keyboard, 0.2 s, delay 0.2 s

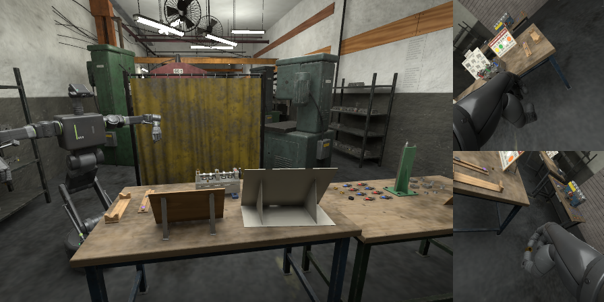R -990 388 895, 1 100 0, 86 0 -51, 2, tips 18 34 106, 18 58 108, 6 44 63, -10 43 56, -22 42 51. L -581 385 1701, 1 100 -6, -24 7 97, 12, tips 17 -28 107, 18 -66 108, 6 -43 74, -10 -40 66, -22 -39 60. Base. Camera 590, 0 26 97, 100 1 0

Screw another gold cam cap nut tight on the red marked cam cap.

R> x2 B 13 16 -0.4
